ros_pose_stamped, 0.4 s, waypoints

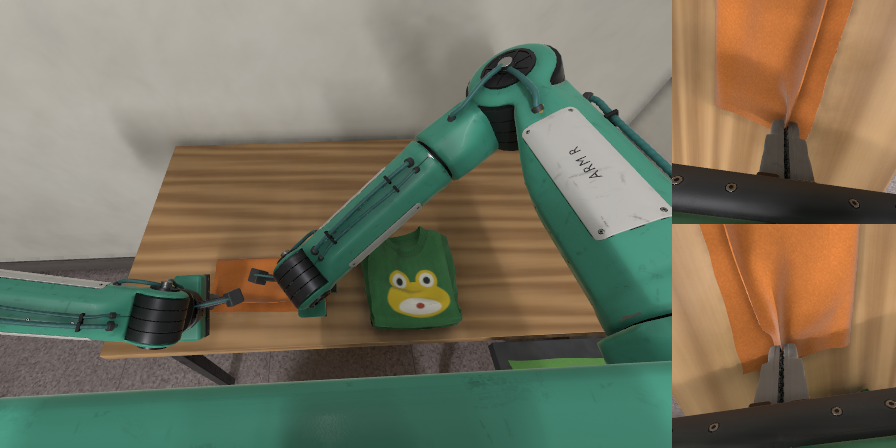R 410 23 787, 32 -6 -95, 95 1 32, 2. L 398 243 785, 47 -1 -88, -88 0 -47, 2. Base. Head -3 54. Camera 128 -2 1422, 58 -3 -81, -5 -100 0
right_pose: {position: {x: 0.4099, y: 0.0229, z: 0.7873}, orientation: {x: 0.699, y: 0.696, z: 0.094, w: 0.136}}
right_gripper: {position: 0.0023}
left_pose: {position: {x: 0.3984, y: 0.2430, z: 0.7853}, orientation: {x: -0.686, y: 0.686, z: -0.174, w: 0.169}}
left_gripper: {position: 0.0019}
base: {forward: 0.0000, left: 0.0000, turn_left: 0.000}
head: {pan: -0.050, tilt: 0.947}

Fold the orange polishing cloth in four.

right_pose: {position: {x: 0.4074, y: 0.0230, z: 0.7845}, orientation: {x: 0.698, y: 0.695, z: 0.100, w: 0.142}}
right_gripper: {position: 0.0000}
left_pose: {position: {x: 0.3959, y: 0.2440, z: 0.7822}, orientation: {x: -0.683, y: 0.685, z: -0.181, w: 0.180}}
left_gripper: {position: 0.0016}
